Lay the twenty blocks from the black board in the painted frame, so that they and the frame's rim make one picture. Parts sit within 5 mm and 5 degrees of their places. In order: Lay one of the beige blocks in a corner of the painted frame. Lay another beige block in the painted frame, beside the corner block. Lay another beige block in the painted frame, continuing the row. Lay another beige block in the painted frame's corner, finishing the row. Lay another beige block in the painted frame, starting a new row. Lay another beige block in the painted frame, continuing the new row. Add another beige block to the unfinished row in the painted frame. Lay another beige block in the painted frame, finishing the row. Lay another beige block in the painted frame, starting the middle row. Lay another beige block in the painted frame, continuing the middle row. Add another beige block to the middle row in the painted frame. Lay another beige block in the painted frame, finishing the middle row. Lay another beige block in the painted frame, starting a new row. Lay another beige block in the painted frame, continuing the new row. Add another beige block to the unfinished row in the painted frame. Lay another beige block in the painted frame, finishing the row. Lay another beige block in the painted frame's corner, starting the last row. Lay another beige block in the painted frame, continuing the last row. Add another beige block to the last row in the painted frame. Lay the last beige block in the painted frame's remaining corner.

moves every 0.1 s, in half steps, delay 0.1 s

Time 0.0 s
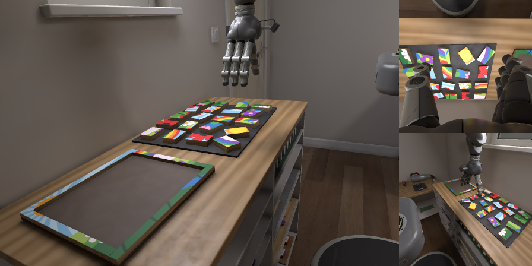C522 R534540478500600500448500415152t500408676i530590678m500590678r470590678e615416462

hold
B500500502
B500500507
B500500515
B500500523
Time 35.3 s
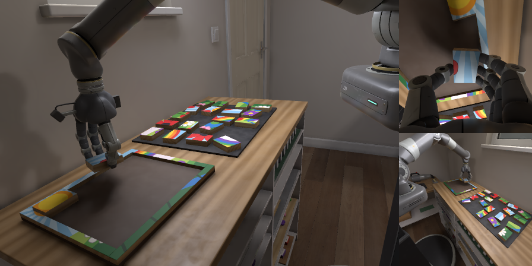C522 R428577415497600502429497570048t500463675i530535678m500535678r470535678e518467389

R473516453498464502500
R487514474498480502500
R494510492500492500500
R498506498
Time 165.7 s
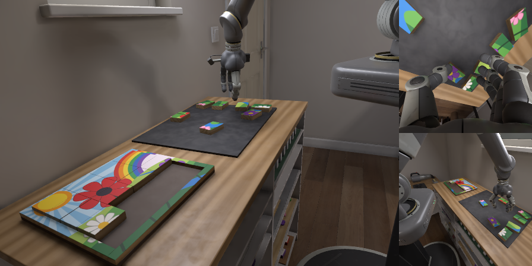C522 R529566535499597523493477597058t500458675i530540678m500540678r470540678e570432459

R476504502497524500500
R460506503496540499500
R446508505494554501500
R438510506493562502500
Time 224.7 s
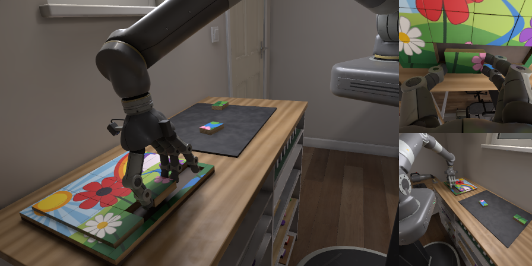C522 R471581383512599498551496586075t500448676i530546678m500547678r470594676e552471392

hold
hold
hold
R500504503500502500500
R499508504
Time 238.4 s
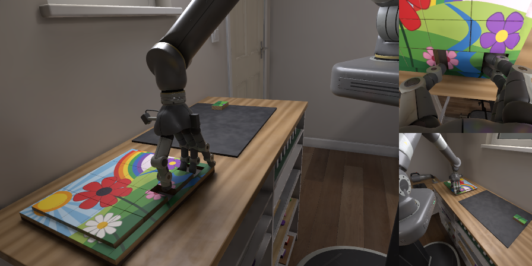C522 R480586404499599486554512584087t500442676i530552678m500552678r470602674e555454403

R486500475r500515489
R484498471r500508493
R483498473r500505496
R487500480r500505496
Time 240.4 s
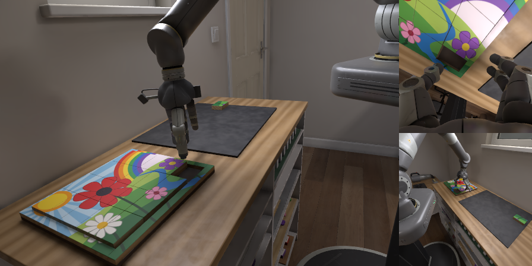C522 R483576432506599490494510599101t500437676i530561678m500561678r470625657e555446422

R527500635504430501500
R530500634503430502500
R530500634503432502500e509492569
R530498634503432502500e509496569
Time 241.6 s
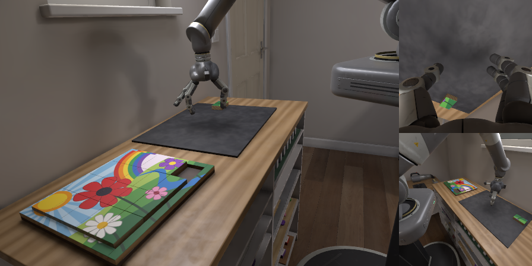C522 R502575522502600502401502490101t500437676i530561678m500561678r470625657e565445477

R530500634499432504500
R530504634498432503500
R530506634499432502500
R526510629499436502500
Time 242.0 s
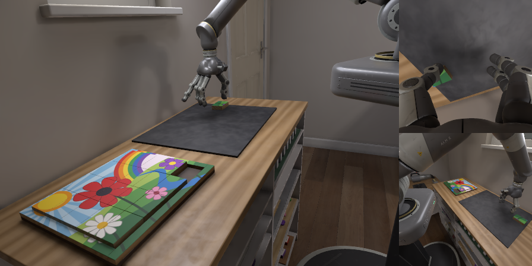C522 R509575552499600500419499441101t500437676i530561678m500561678r470625657e573454497

R521512605499448502500
R516514576499462502500
R509512542500478500500
R503510517502490501500
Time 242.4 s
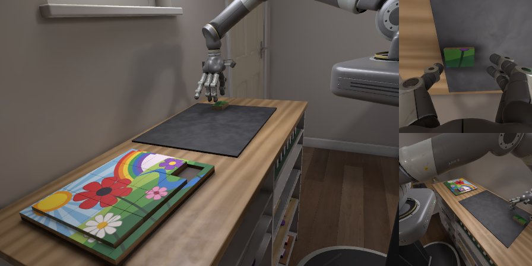C522 R514578576499600498449497414101t500437676i530561678m500561678r470625657e577470511

R499506504
R500502500
hold
hold
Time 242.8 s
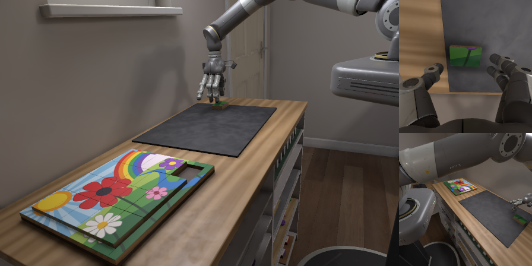C522 R514580578498600498453497412101t500437676i530561678m500561678r470625657e577472512

R500506497t500506500i500496500m500496500
R501514498t500507500i500495500m500495500
R501528498500500497500t500505500i500495500m500495500
R500538500i500495500m500495500
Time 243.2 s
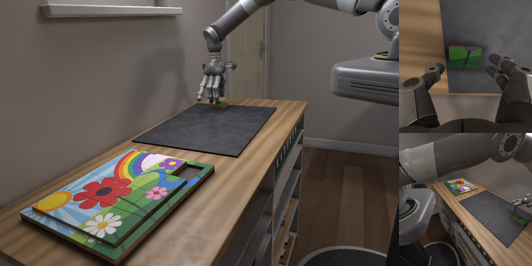C522 R514581578498600498453498412094t500440676i530559678m500558678r470625657e577473513

R500534500i500495500m500495500
R502518501t500501500i500495500m500495500
R503506500t500503500i500495500m500495500
R500502500i500495500m500495500
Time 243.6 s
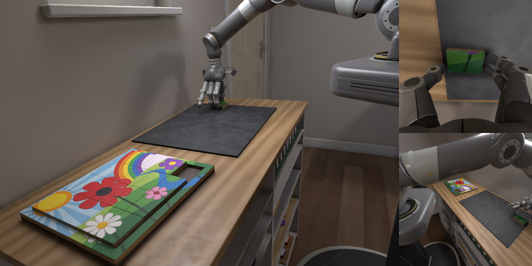C522 R514588578499600498453498412087t500442676i530553678m500553678r470625657e576477513

Rt500504500i500495500m500495500
R500500500t500505500i500495500m500495500
Rt500500499i500495500m500495500
Rt500504500i500497500m500497500r500499501
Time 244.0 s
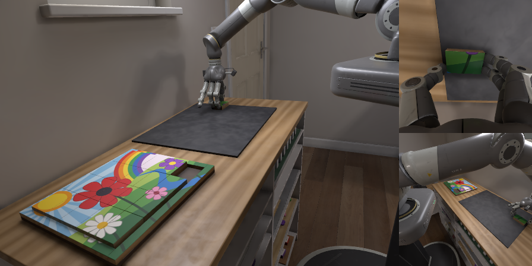C522 R514588577499600498453498412079t500445676i530548678m500547678r470625657e576477513

R500498500t500515499i500490499m500490499r500495504
R500494500t500525497i500484497m500484497r500493506
R500486500t500526496i500481497m500481497r500493506
R500468500t500527496i500479497m500479497r500492506
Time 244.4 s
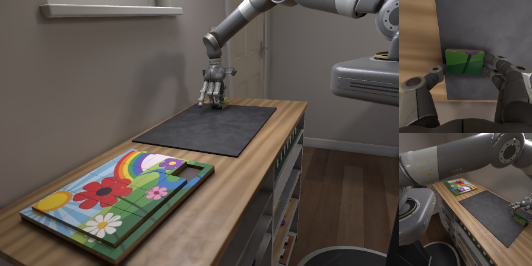C522 R514587577499600498453498412076t500447676i530546678m500546678r470619661e576477513

R499452494500502500500r500492506
R498450479500512500500r500492506
R495458456500524500500r500492505
R489474424500540500500r500493504
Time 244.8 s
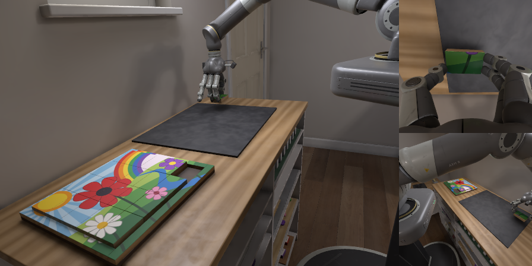C522 R514578574499600498447498415075t500447676i530546678m500546678r470610669e577470511

R485490396498556499500e484428441
R482498380498564499500r500494503
R482498377500568500500r500494503
R483498375500570500500r500494503
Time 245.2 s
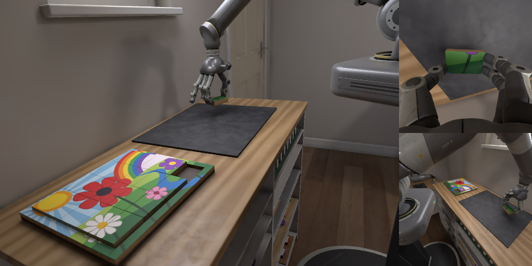C522 R510576551498600499416498445075t500447676i530546678m500546678r470602673e574455499

R483498375498570499500r500495502
R481500374498570499500
R481500374498570499500r500497501
R481498374498568499500
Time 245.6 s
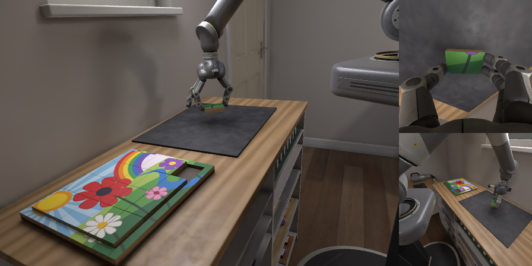C522 R506576523498600500400498496075t500447676i530546678m500546678r470596676e569443482

R483500375498568499500
R481500374500570500500
R481500374500570500500
R483500375498568499500e484490401
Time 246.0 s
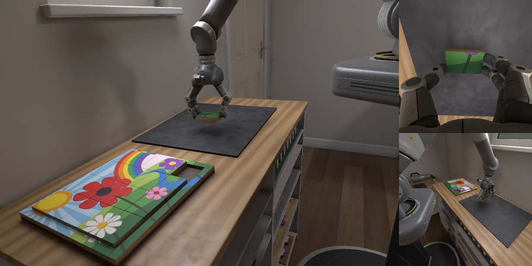C522 R502576495498600501412498548075t500447676i530546678m500546678r470595676e565437462

R483500375498568499500e485496399
R480498376500568500500e491498404
R480498376500570500500e496502405
R483500375500570500500e497506406
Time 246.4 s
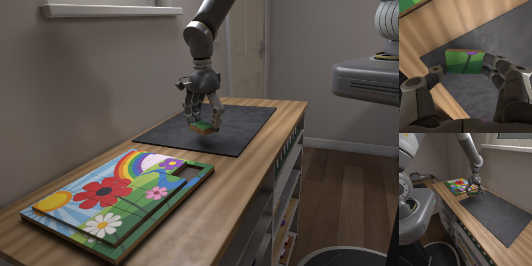C522 R498575467499600502449498586075t500447676i530546678m500546678r470595676e562436440

R482502373500568500500
R481502374500568500500
R482502377500570500500
R480506379500568500500
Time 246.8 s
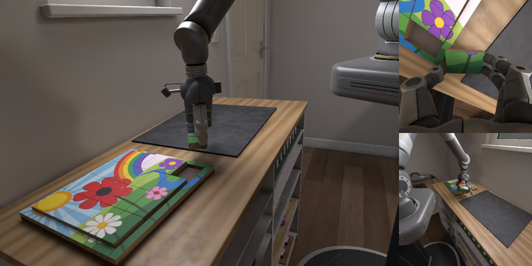C522 R494576443500600502494498600075t500447676i530546678m500546678r470595676e562438419

R484510384500564500500
R487512403499554502500
R491512428499540502500
R494512461500522500500
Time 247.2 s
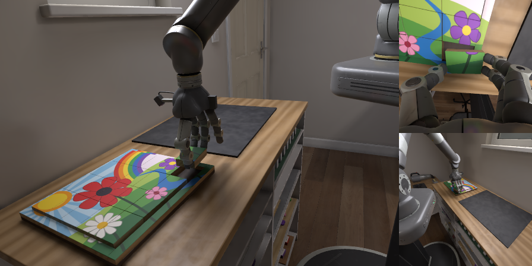C522 R490578416501600502545498589075t500447676i530546678m500546678r470595676e564444401

R496510485500508500500
hold
hold
R502500501499500502500
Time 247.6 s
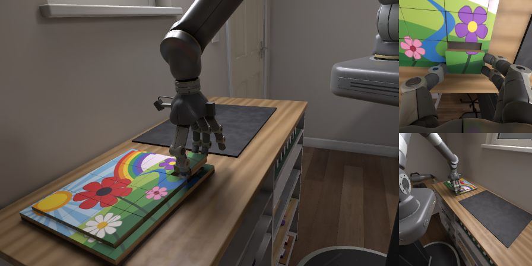C522 R490580412501600502551497586075t500447676i530546678m500546678r470595676e564447397

hold
hold
hold
R498500503500502500500
R492500507
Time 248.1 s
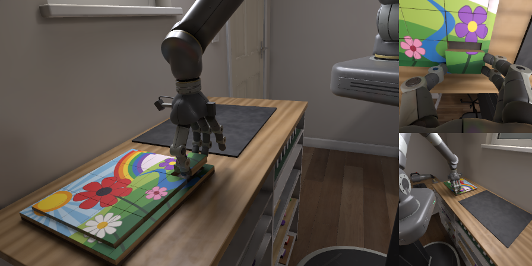C522 R490580412501600502551498586075t500447676i530546678m500546678r470595676e564447397

R491506508500502500500
R492512507500502500500
R496516502500502500500
R499518502
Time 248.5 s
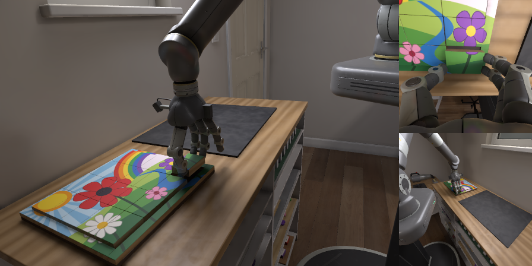C522 R488582414501600502552498585075t500447676i530546678m500546678r470595676e562449397

R497512500
R492504501
R493500500
R496500499499500502500
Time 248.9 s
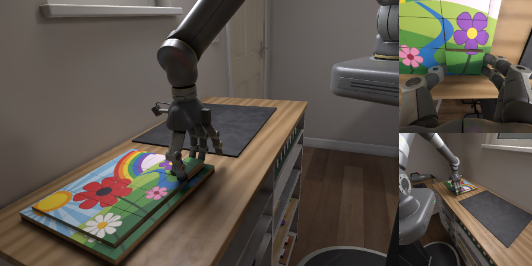C522 R487584414501600502553498585075t500447676i530546678m500546678r470595676e560451397

R499504502495500504500
R500506503491500506500
R500506503491500506500
R500504503494500505500
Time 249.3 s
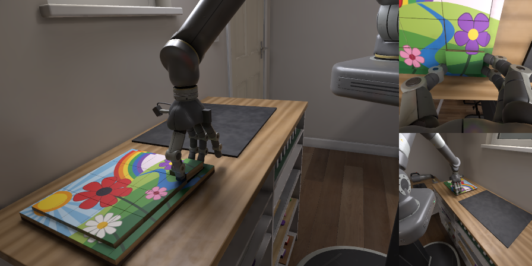C522 R487585414498600497553504585075t500447676i530546678m500546678r470595676e560450400

R500502500
hold
R498500499500502500500
hold
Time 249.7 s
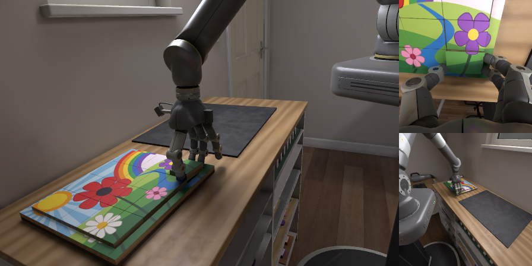C522 R487585414496600495552506585075t500447676i530546678m500546678r470595676e560448402

Rt500520498i500484498m500483498
Rt500507500i500494500m500494500
Rt500499500i500501500m500501500
Rt500498500i500502500m500502500
R500502500t500497500i500503500m500502500
Rt500496500i500503500m500503500
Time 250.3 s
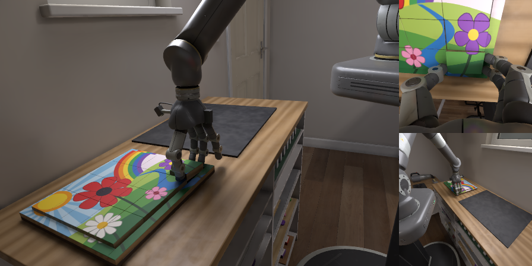C522 R486585414496600495553506585080t500446676i530549679m500549678r470595676e560449402

Rt500494500i500506500m500507500r500514493
Rr500517491
Rt500499500m500506499r500516490
Rt500501500i500503499m500504499r500516489
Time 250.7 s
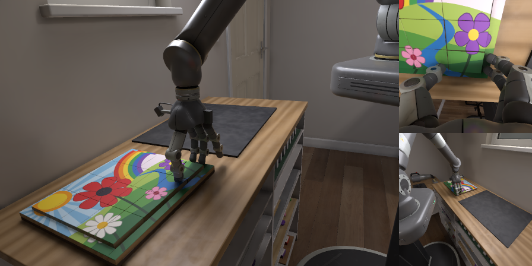C522 R486585414496600495553506585087t500442676i530553679m500553678r470603673e560449402

Rt500502500r500513490
Rm500499500r500509493
Ri500499500r500503497
Rt500502500r500504496
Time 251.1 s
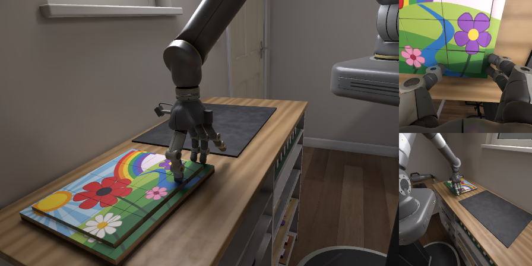C522 R486586414496600495553506585092t500442676i530556678m500557678r470622660e559449402

Rr500503497
Rm500498500r500504496
R500500500498500499500m500499500e496494519
Re493488540
Rr500503497e493486547
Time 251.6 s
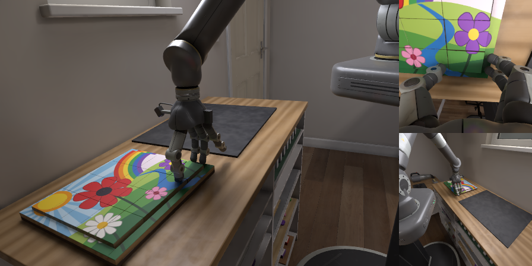C522 R486586414496600494553507584089t500443676i530555678m500555678r470622660e559448404

Re494486545
Re492488544
Re492490544
Rt500499500r500503497e492494544
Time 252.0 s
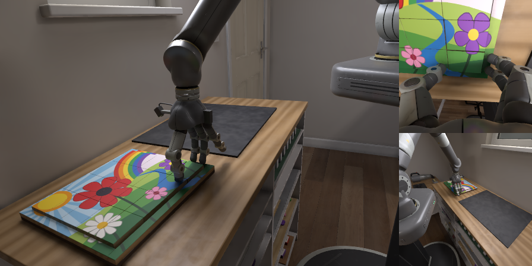C522 R486586414496600494553507585089t500443676i530555678m500555678r470621660e557445414

Re493496542
Re493496542
Rr500503497e493498542
Rt500499500i500502500m500501500e495500541
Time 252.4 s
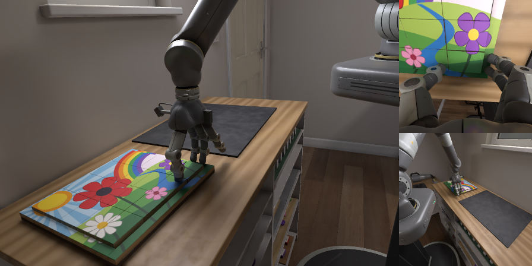C522 R486586414497600495553506585089t500442676i530555678m500555678r470620661e556444423

R500494500t500490500i500511500m500510500r500503497
R500488500t500482500i500522500m500518500r500503497e505492514
R501464498t500478500i500523500m500521500r500503497e516480509
R500436500502500501500m500516500r500503497e529466504
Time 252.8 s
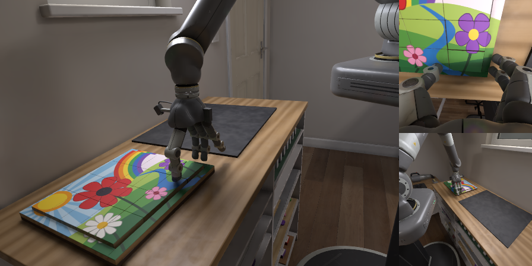C522 R486584414497600494553507585114t500431676i530571678m500569678r470617663e556443429

R495412494504500505500e543454492
R486396482508500509500t500494500r500505496
R474390468514500515500t500497500
R463390453519500524500r500506495
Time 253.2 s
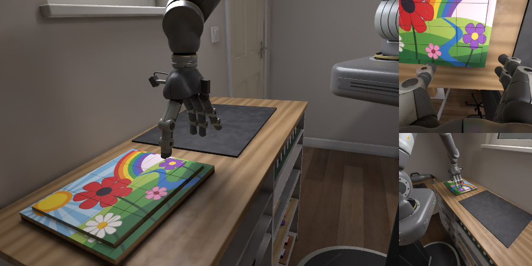C522 R484563411491600499553506585139t500418676i530581678m500581678r470617663e565434427

R456392445524500528500r500505496
R454396441526502529500r500504496
R456416445524502528500r500503497
R462440454521502525500e522502454
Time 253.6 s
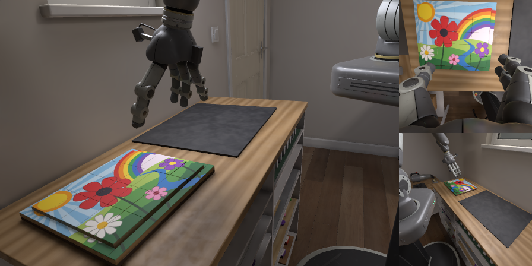C522 R474540400471594515552502585140t500417676i530581678m500581678r470623659e577427414

R474466468516502519500
R486488482509500512500
R493498492
hold
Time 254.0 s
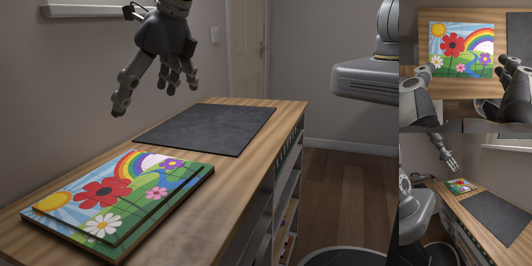C522 R469533394460588525553500585140t500417676i530581678m500581678r470624657e580428406

hold
hold
hold
hold
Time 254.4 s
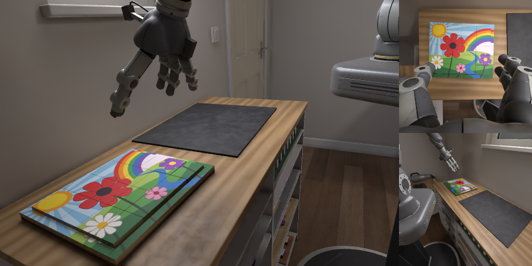C522 R469533394460588525553500585140t500417676i530581678m500581678r470624657e580428406

hold
hold
hold
